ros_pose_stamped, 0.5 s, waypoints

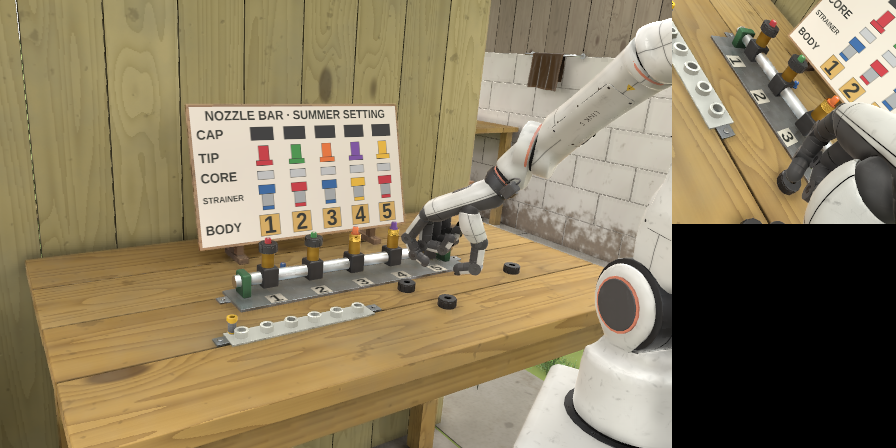R 419 -190 69, 4 0 -100, 100 3 4, 28, tips 23 32 155, 23 101 156, 9 62 105, -14 58 93, -30 56 85. Base. Camera 77 825 467, 48 -83 -29, -86 -51 5
pose: {position: {x: 0.4191, y: -0.1905, z: 0.0693}, orientation: {x: 0.696, y: 0.718, z: 0.013, w: 0.016}}
gripper: {position: 0.0276}
thumb: {thumb_x: 0.0227, thumb_y: 0.0323, thumb_z: 0.1545}
index: {index_x: 0.0234, index_y: 0.1007, index_z: 0.1560}
middle: {middle_x: 0.0091, middle_y: 0.0617, middle_z: 0.1050}
ring: {ring_x: -0.0143, ring_y: 0.0575, ring_z: 0.0935}
little: {little_x: -0.0304, little_y: 0.0555, little_z: 0.0847}
base: {forward: 0.0000, left: 0.0000, turn_left: 0.000}

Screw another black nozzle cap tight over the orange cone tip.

pose: {position: {x: 0.3994, y: -0.1968, z: 0.0584}, orientation: {x: 0.661, y: 0.750, z: 0.009, w: 0.011}}
gripper: {position: 0.0279}
thumb: {thumb_x: 0.0227, thumb_y: 0.0324, thumb_z: 0.1545}
index: {index_x: 0.0241, index_y: 0.1011, index_z: 0.1558}
middle: {middle_x: 0.0091, middle_y: 0.0617, middle_z: 0.1052}
ring: {ring_x: -0.0144, ring_y: 0.0575, ring_z: 0.0935}
little: {little_x: -0.0300, little_y: 0.0557, little_z: 0.0851}
base: {forward: 0.0002, left: 0.0002, turn_left: 0.000}
